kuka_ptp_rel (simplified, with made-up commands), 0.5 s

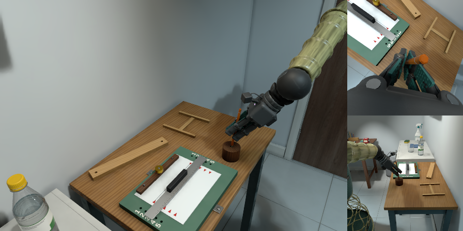R joints 128 36 68 135 -105 -60 -99, 598 15 885, 55 25 -79, 41 -91 0, 6. Torso joints 397. Base. Camera 308 639 1375, 56 -63 -53, -76 -64 -4

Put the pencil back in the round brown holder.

PTP_REL {A1 -1.43, A2 -0.17, A3 -0.24, A4 0.25, A5 -1.94, A6 -0.17, A7 0.95}
GRIP(0.0)
